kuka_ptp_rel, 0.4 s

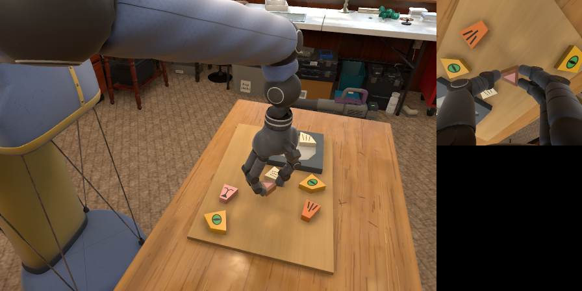R joints 106 21 -114 96 -70 12 -52, 789 -43 851, 0 0 -100, -80 -60 0, 34, tips 0 -28 176, 15 27 177, -15 29 177. Torso joints 607. Base. Camera 832 -646 1393, -24 78 -58, 96 29 0

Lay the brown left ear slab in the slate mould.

PTP_REL {A1 -3.29, A2 -2.99, A3 5.00, A4 -2.56, A5 -3.89, A6 -1.80, A7 41.62}
GRIP(18.7)
